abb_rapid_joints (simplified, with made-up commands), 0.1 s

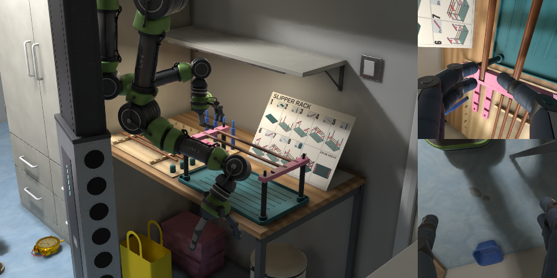R joints 53 -20 97 -31 -102 -52, 152 -407 79, 0 0 -100, 100 0 0, 126, tips 0 -75 146, 12 74 147, -12 74 147. L joints -20 -12 116 7 -108 38, 425 120 227, 53 10 -84, -81 -26 -54, 24, tips 0 21 146, 12 -20 147, -12 -20 147. Torso joints 839. Base. Camera -502 -1652 1007, 42 82 -39, 89 -45 0
T_ROB_R: MoveAbsJ [52.7,-19.8,97.1,-31.4,-102.2,-52.5], v10, fine, tool0;
T_ROB_R: g_MoveTo 126.1;
T_ROB_R: Set_thumb [0.0,-74.9,145.6];
T_ROB_R: Set_index [11.5,73.7,146.7];
T_ROB_R: Set_middle [-11.5,73.7,146.7];
T_ROB_L: MoveAbsJ [-20.4,-11.7,115.9,7.3,-108.4,38.0], v10, fine, tool0;
T_ROB_L: g_MoveTo 24.4;
T_ROB_L: Set_thumb [0.0,21.3,145.7];
T_ROB_L: Set_index [11.5,-20.3,146.9];
T_ROB_L: Set_middle [-11.5,-20.1,146.6];
Set_torso [838.6];
Set_base [0.0,0.0,0.0];

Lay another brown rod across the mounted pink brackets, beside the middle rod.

T_ROB_R: Set_index [11.5,73.6,146.8];
T_ROB_R: Set_middle [-11.5,73.6,146.8];
T_ROB_L: MoveAbsJ [-6.8,-15.0,116.6,6.1,-108.5,23.9], v600, fine, tool0;
T_ROB_L: g_MoveTo 24.5;
T_ROB_L: Set_index [11.5,-20.4,146.8];
T_ROB_L: Set_middle [-11.5,-20.2,146.5];
